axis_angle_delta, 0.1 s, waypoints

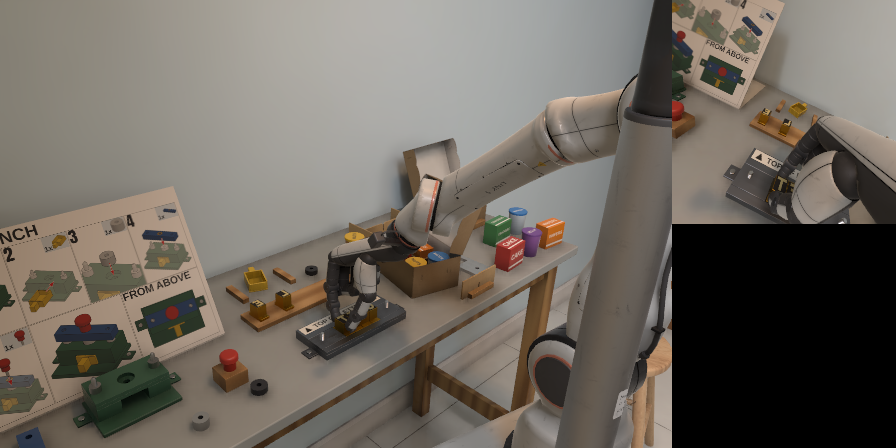R 472 139 45, -5 23 -97, 98 22 0, 8, tips 21 46 176, 22 88 178, 10 64 89, -14 60 80, -31 59 72. Base. Camera -329 593 649, 80 -44 -41, -48 -88 0

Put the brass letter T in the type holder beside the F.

position: 0.0 0.0 0.0; gripper: 0.0; thumb: 0.0 0.1 0.0; index: 0.0 -0.1 0.0; middle: 0.0 0.0 0.0; ring: 0.0 0.0 0.0; little: 0.1 0.0 0.0
base: 0.0 0.0 0.0
